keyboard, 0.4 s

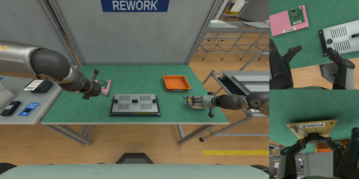R 459 549 377, -4 81 58, -100 -5 0, 23, tips 0 -22 144, 23 97 133, 0 19 145, -23 96 135. L -202 403 335, 1 87 49, 95 15 -28, 69, tips 0 44 145, 23 -103 129, 0 -42 147, -23 -101 131. Base. Head 0 48. Camera 580, 0 75 67, 100 0 0

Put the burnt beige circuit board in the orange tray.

R> r36 x15 thumb 0 1 0 index 0 -8 5 middle 0 -1 0 ring 0 -9 5
